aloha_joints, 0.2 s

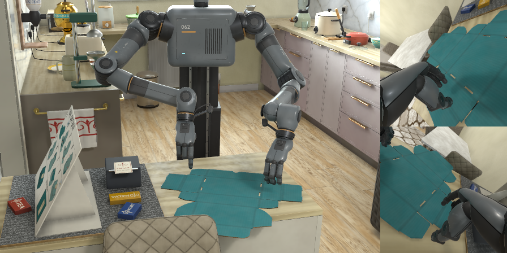R joints 45 45 -77 110 25 -75 92, 514 -67 955, -15 3 -99, 98 -15 -16, 49, tips 17 2 124, 28 90 125, 6 44 75, -13 40 67. L joints 28 35 -31 81 45 -58 -3, 638 221 935, -9 5 -100, -86 50 10, 37, tips 17 -20 124, 26 -73 125, 6 -73 125, -15 -73 121. Torso joints 826. Base. Camera 2188 -128 1686, -94 4 -34, 4 100 0
[0.481, 0.603, -0.544, 1.417, 0.782, -1.015, -0.052, 0.38, 0.017, -0.020, 0.124, 0.026, -0.073, 0.125, 0.006, -0.073, 0.125, -0.015, -0.073, 0.121, 0.792, 0.781, -1.349, 1.913, 0.442, -1.317, 1.603, 0.51, 0.017, 0.002, 0.124, 0.028, 0.090, 0.125, 0.006, 0.044, 0.075, -0.013, 0.040, 0.067, 0.826, 0.000, 0.000, 0.000]

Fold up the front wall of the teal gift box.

[0.536, 0.559, -0.539, 1.312, 0.692, -1.018, 0.089, 0.38, 0.017, -0.020, 0.124, 0.026, -0.073, 0.125, 0.006, -0.074, 0.124, -0.015, -0.074, 0.121, 0.805, 0.780, -1.333, 1.835, 0.475, -1.254, 1.544, 0.50, 0.017, 0.003, 0.124, 0.027, 0.090, 0.125, 0.006, 0.044, 0.075, -0.013, 0.040, 0.067, 0.826, 0.000, 0.000, 0.000]
